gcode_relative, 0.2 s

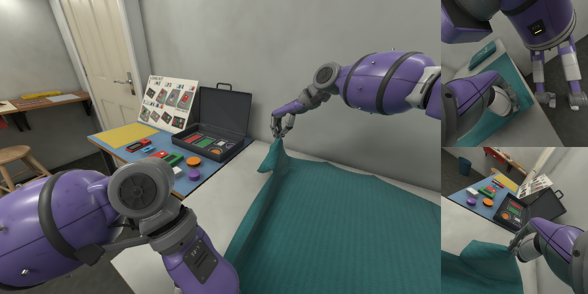R 646 -393 142, 0 -1 -100, 89 46 -1, 0, tips 13 52 120, 24 51 125, 4 54 124, -12 49 122. L 310 -40 53, 1 0 -100, 81 59 1, 0, tips 16 -44 122, 21 -59 125, 5 -57 125, -12 -52 122. Base. Head -19 29. Camera 207 -29 401, 83 -28 -49, -32 -95 0

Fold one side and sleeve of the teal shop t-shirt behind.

T1 G91 G1 X-26.3 Y-18.5 Z14.1 A-0.1 B-0.4 C0.7 S0.0
T2 G91 G1 X-8.8 Y-6.4 Z4.3
